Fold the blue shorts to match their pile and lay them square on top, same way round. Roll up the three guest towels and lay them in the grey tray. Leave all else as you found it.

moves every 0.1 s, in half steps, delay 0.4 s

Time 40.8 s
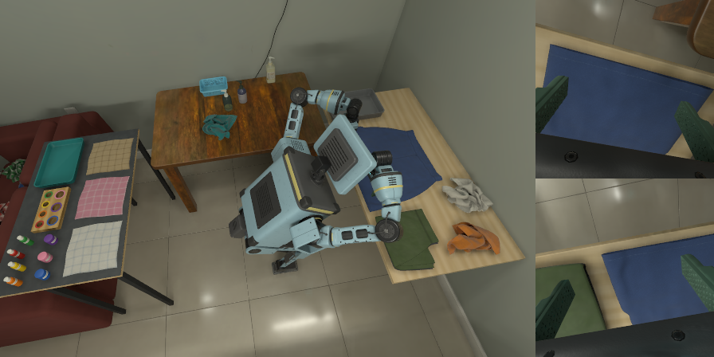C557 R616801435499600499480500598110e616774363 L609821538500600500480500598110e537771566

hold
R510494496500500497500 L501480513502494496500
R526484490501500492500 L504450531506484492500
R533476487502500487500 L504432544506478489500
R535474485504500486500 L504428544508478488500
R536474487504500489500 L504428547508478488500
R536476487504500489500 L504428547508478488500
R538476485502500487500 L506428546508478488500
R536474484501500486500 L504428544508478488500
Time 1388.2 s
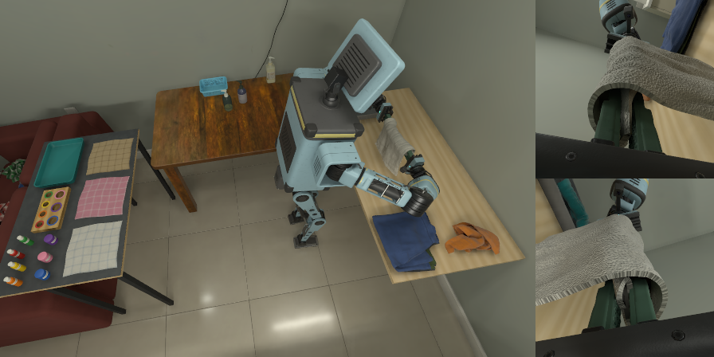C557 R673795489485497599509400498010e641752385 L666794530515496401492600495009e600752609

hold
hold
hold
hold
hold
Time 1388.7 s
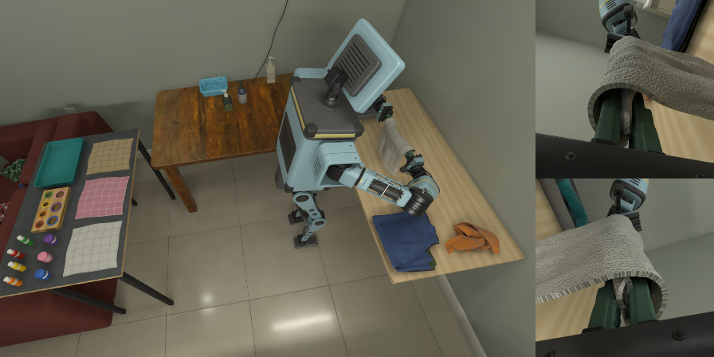C557 R673795489485497599509400498010e641752385 L666794530515496401492600495009e600752609

hold
hold
hold
hold
hold
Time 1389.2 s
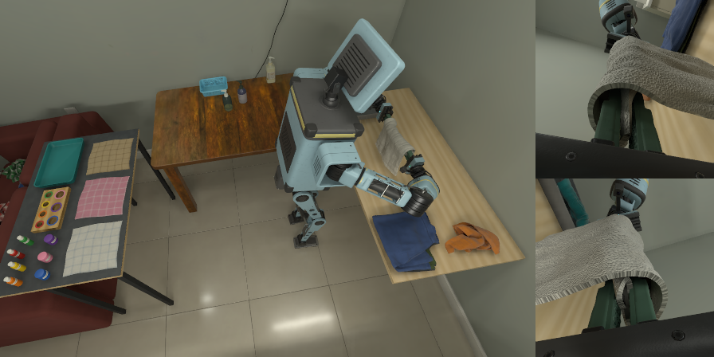C557 R673795489485497599509400498010e641752385 L666794530515496401492600495009e600752609

hold
hold
hold
R499506499499500508500 L497506500498502507500
R496510498498500513500 L496512501498502513500
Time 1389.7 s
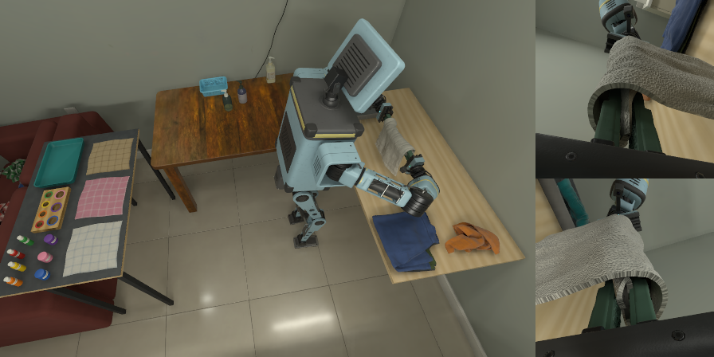C557 R673795489485497599509400498010e641752385 L666794530516496401492600495009e600752609

R493514498499498514500 L494514500498500515500
R493514498498498515500 L493514498498500515500
R492516497499500517500 L492516499498502515500
R490516498499500517500 L490516501499502517500
R489518496497498518500 L489518499497502518500
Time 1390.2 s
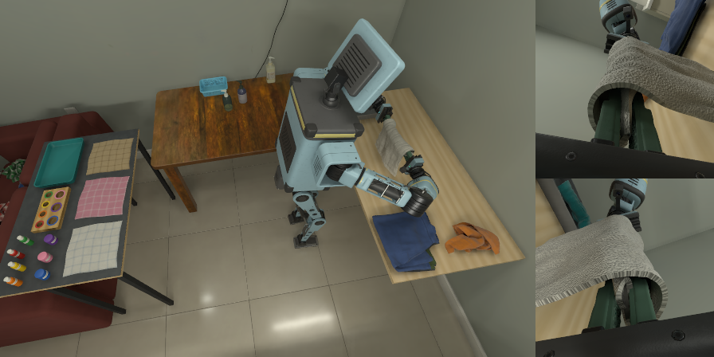C557 R672796489485497599514401499010e641752385 L666796530515496401487599494009e600752608

R487518498497498518500 L489518499496500520500
R487520498496500520500 L486520499497500521500
R485520498497500521500 L486520499499502520500
R483520496494500521500 L483520499500502521500
R480522496493500522500 L480522499501500523500
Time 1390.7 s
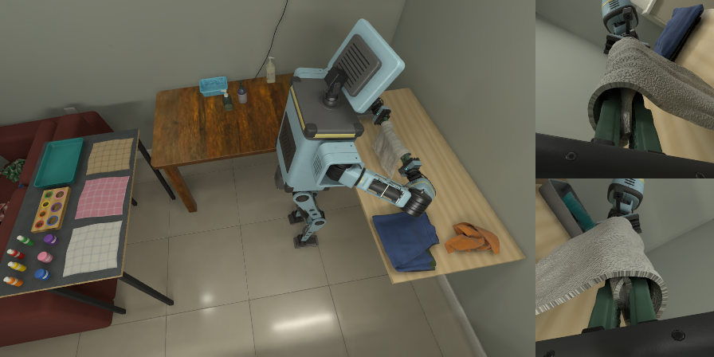C557 R669801488485497599530404501010e641754385 L663801529515496401472596492009e600754608

R479520494493500522500 L479522497501500523500
R478522496493500522500 L476522497501500523500
R475524496493500522500e501496499 L473522497501500526500
R472524495492498521500 L472522498501500526500
R472522495490498522500 L472524498501500523500e499496501
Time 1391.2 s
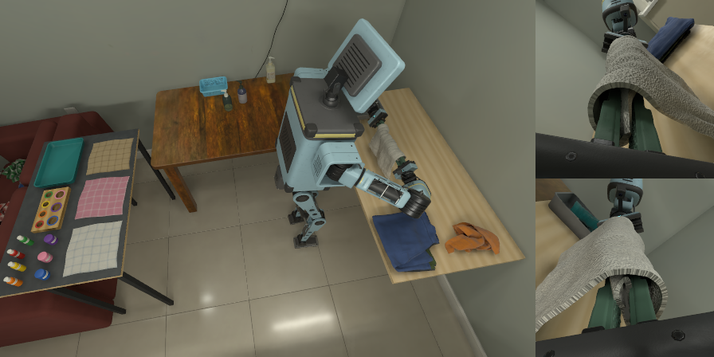C557 R665806488485499599548412506010e640756385 L659806529515499401454588492009e600755608

R472522495491500524500 L472524495501500523500
R472526495490502522500 L472526495503500524500
R469530495489502521500 L468530497506500524500
R471526494486502518500 L468526497509498522500
R469528495485502516500 L470528497512498519500
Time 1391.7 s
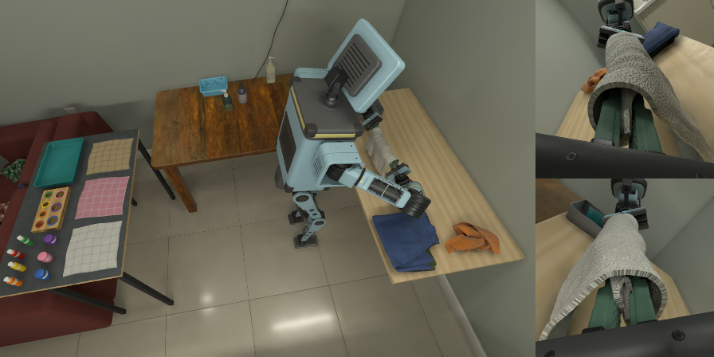C557 R657812487485503599564424512009e640755384 L651813528515503401435576492009e598755610

R469528495484502515500 L470528497512498519500
R469530495482502516500 L469530495512498519500
R472530495484502515500 L469528495512498519500
R473530497485502513500 L473528497512498519500
R473530497484502512500 L476530497513498515500
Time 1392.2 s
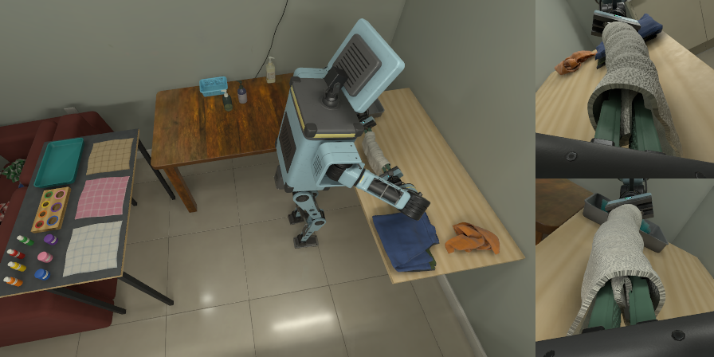C557 R649820485486513598576438519009e639755382 L643821526515513402421562496009e596754611

R479530497481500509500 L479530497516498512500
R482528497481500503500 L482530497516498510500
R483530499482500500500 L485530498517500507500
R485530498482502500500 L485530498518500505500
R487528498482500500500 L487528498518500505500
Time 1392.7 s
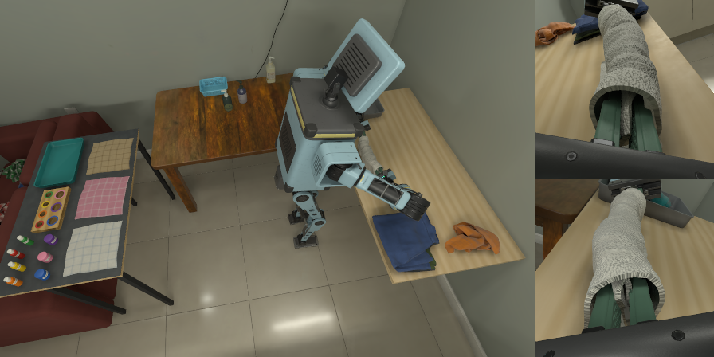C557 R641829484486527595583451526009e639755382 L635829525514527405413549501009e596752612

R490526498482500500500 L489526496515500505500
R489526499484500500500 L490524498515500505500
R492524499486500499500 L492524499514500504500
R492520499487500501500 L492522499511500504500
R494512500 L494514500508500503500
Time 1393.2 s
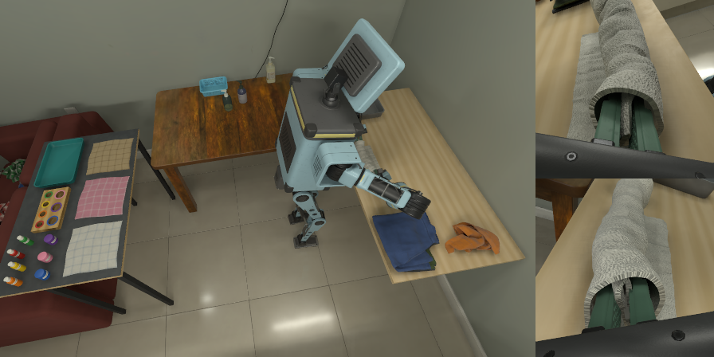C557 R637837483486542589584457534009e640755383 L631837524513542410410543507009e598751611

R499504499497500500500
hold
R500500500
R500500500500500500510
R500500500500500500506
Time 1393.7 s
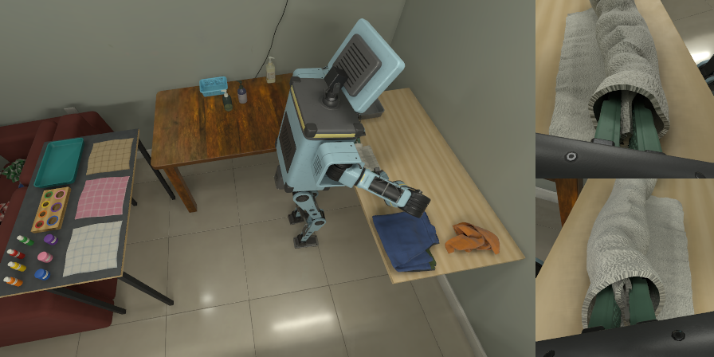C557 R635842483486551585584460537009e640755385 L629842524513551415409540511009e600750609

hold
R500500500
hold
R502498496
R502496490
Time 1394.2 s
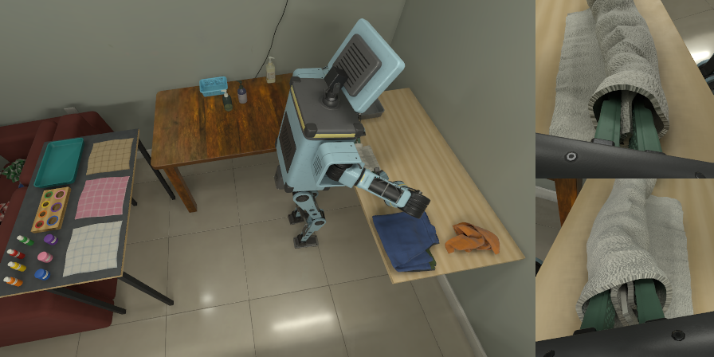C557 R635842483487551585584460537016e640756385 L629842524512551415409540511009e600750609

R502492485
R503490482
R503490479
R503492476
R504490475500498494500
R505488472501494489500
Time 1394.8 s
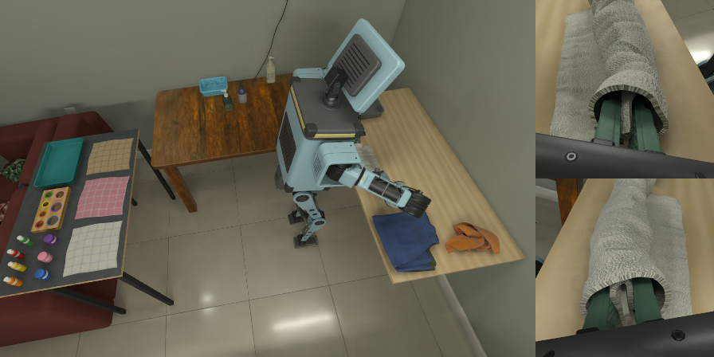C557 R636841481487551585584460537016e640754384 L629842524512551415409540511009e600750609

R503488473501492489500
R504488475501492489500
R503490476502492487500
R503490476502492487500
R503490479501494489500
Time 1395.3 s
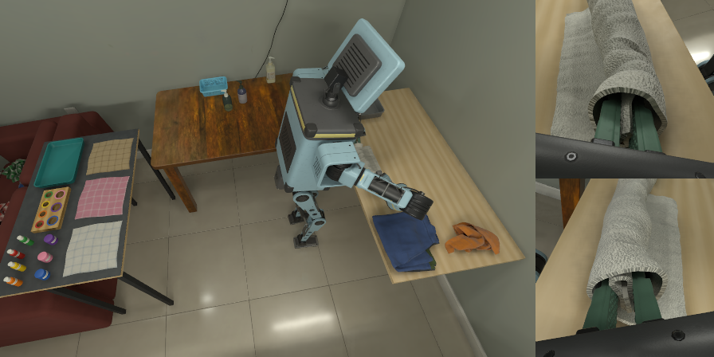C557 R636838475487551585581456539016e639749379 L629842524512551415409540511009e600750609

R503490482502494490500
R501494483502494493500
R502496487502496493500
R503496495
hold
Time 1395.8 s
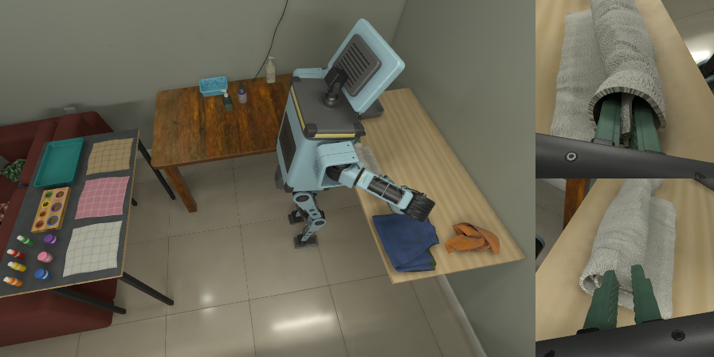C557 R638835469487552585572447544015e637745375 L629842524512551415409540511009e600750609

R500500500
hold
R500500500500496494506
R500500500505478463500
R500500500510458430508
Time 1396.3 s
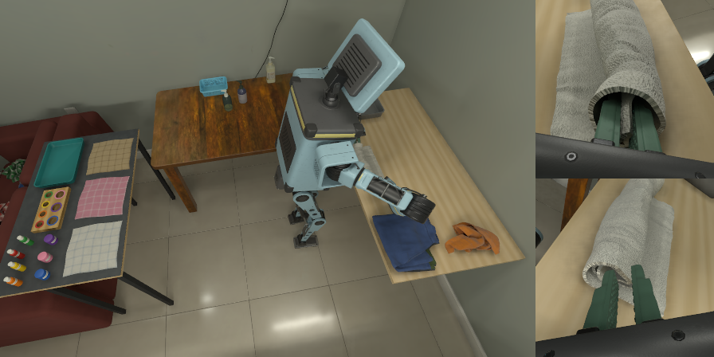C557 R638833466487551585568443545015e636743373 L629842524512551415409540511009e600750609

R499500499511448416500
R500500500511448413506
R501500501513448412500
R500500500512448414506
R500500497512448414500
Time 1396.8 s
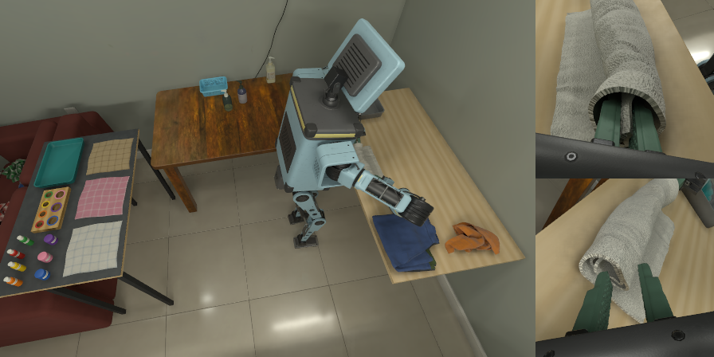C557 R638834466486551585524419553028e633746371 L629842524512551415409540511009e600750609

R500500497512448414507
R500500500512448414500
R500500500512448414506
R500502500511448413500
R500500500511448413506
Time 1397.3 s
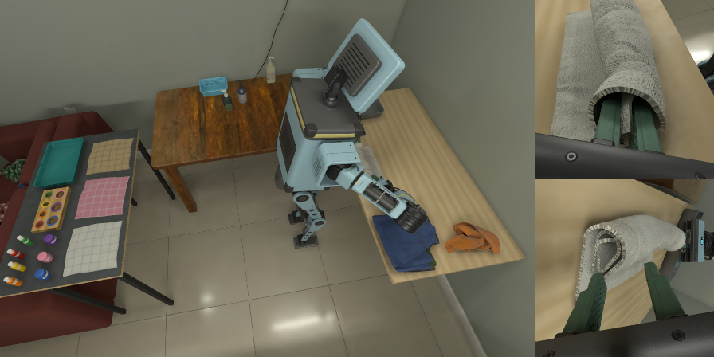C557 R638834466487551585441427535046e629750367 L629842524512551415409540511009e600750609

R500500500512448414500
R500500500512448414506
R500500500512448414500
R499500499512446414507
R499502499512446414500
